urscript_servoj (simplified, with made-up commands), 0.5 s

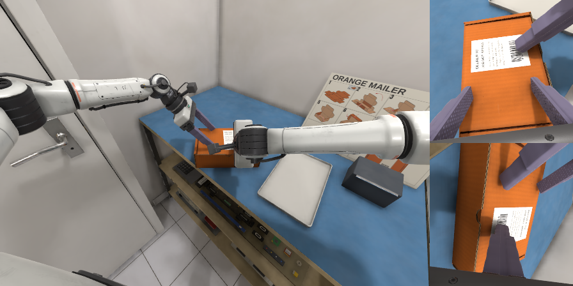R joints 100 8 -112 95 -133 59 0, 581 69 940, 69 22 -69, 66 21 72, 0. L joints 95 45 -105 75 -52 53 -56, 604 167 943, 21 -59 -78, -95 -31 -2, 100. Torso joints 356. Base. Camera 149 23 1332, 72 21 -67, 28 -96 0
right: servoj([1.7372, 0.1357, -1.9519, 1.6641, -2.3138, 1.0288, 0.0040])
right: rq_move(255)
left: servoj([1.6616, 0.7797, -1.8413, 1.3062, -0.9080, 0.9275, -0.9833])
left: rq_move(56)
set_torso([0.356])
set_base([0.000, 0.000, 0.0000])

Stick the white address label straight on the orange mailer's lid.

right: servoj([1.8735, 0.3079, -1.8997, 1.8953, -2.1876, 1.1163, -0.0329])
right: rq_move(183)
left: servoj([1.7659, 0.8104, -1.8349, 1.1931, -0.8490, 1.1516, -1.0434])
set_base([0.000, 0.000, 0.0001])
